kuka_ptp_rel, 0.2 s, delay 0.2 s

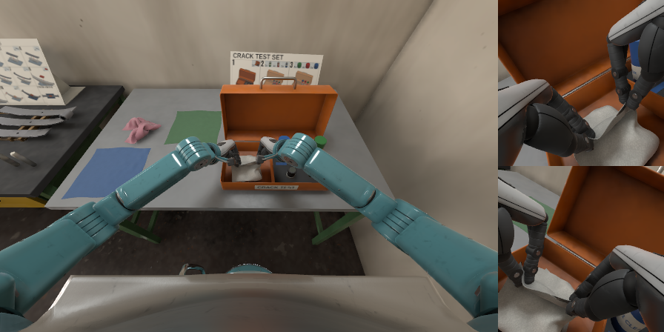R joints 40 24 -52 105 21 -67 58, 506 -36 911, 3 32 -95, 99 10 6, 0, tips 14 39 126, 17 51 126, 5 49 127. L joints 39 26 -52 104 25 -62 56, 501 42 901, 1 -37 -93, -99 13 -6, 0, tips 11 -38 125, 20 -46 124, 4 -51 126. Torso joints 352. Base. Head 0 54. Camera 126 0 1398, 58 0 -81, 0 -100 0

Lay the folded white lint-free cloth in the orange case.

R: PTP_REL {A1 2.07, A2 -0.71, A3 -0.83, A4 -4.26, A5 2.85, A6 1.32, A7 -1.03}
L: PTP_REL {A1 1.53, A2 -1.08, A3 -0.03, A4 -3.89, A5 2.74, A6 0.45, A7 -1.82}
